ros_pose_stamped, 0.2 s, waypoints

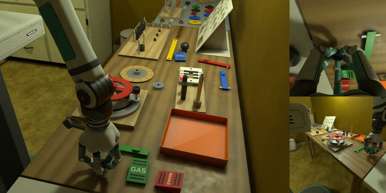R 548 -163 35, 0 0 -100, 86 50 0, 24, tips 0 -19 145, 19 -5 145, 12 17 146, -11 16 146, -19 -7 146. Camera 787 -616 613, -21 80 -56, 96 27 2
pose: {position: {x: 0.5482, y: -0.1633, z: 0.0349}, orientation: {x: -0.499, y: -0.867, z: 0.002, w: 0.001}}
gripper: {position: 0.0237}
thumb: {thumb_x: 0.0000, thumb_y: -0.0192, thumb_z: 0.1455}
index: {index_x: 0.0191, index_y: -0.0047, index_z: 0.1455}
middle: {middle_x: 0.0115, middle_y: 0.0172, middle_z: 0.1456}
ring: {ring_x: -0.0113, ring_y: 0.0161, ring_z: 0.1457}
little: {little_x: -0.0189, little_y: -0.0068, little_z: 0.1459}

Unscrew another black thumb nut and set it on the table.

pose: {position: {x: 0.5482, y: -0.1635, z: 0.0160}, orientation: {x: -0.497, y: -0.868, z: 0.002, w: -0.001}}
gripper: {position: 0.0089}
thumb: {thumb_x: 0.0000, thumb_y: -0.0082, thumb_z: 0.1395}
index: {index_x: 0.0062, index_y: -0.0018, index_z: 0.1386}
middle: {middle_x: 0.0027, middle_y: 0.0053, middle_z: 0.1377}
ring: {ring_x: -0.0032, ring_y: 0.0052, ring_z: 0.1388}
little: {little_x: -0.0070, little_y: -0.0007, little_z: 0.1389}
